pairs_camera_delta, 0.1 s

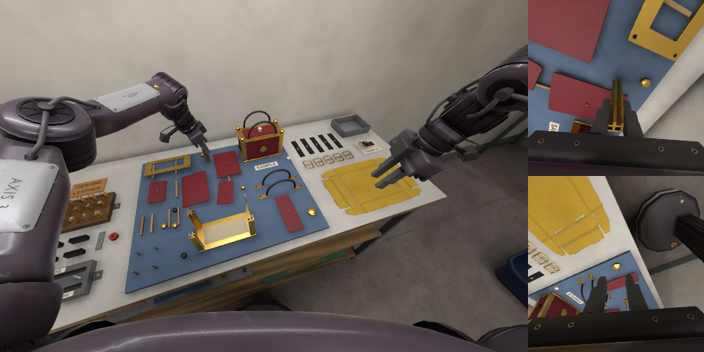R 301 7 479, -34 58 74, -8 76 -64, 27. L -237 -109 746, 21 50 84, -59 -62 52, 17. Base. Head 0 50. Camera 587, 0 -64 -77

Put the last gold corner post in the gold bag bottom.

R: position x=+0 y=+0 z=+0 | L: position x=+1 y=-15 z=-20 rotation rx=+0.1 ry=+0.1 rz=+0.0 grip=-17 | base forward=+0 left=+0 turn_left=+0.0
